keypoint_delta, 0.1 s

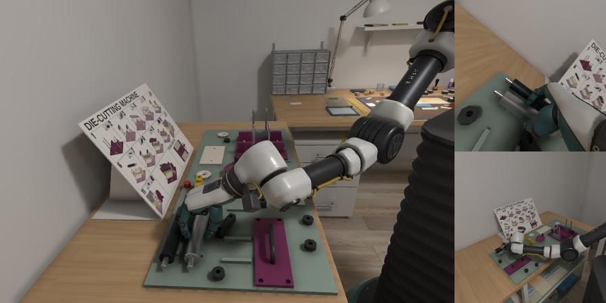R -82 425 462, -20 98 2, -98 -20 7, 25, tips 15 28 124, 23 68 125, 5 68 125, -10 40 59, -21 40 54. Base. Camera 455, -2 44 90, 100 4 0

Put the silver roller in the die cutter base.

R499478502485497500515503498t504537484i498478493m500480492r500501499l500500499 B500500500
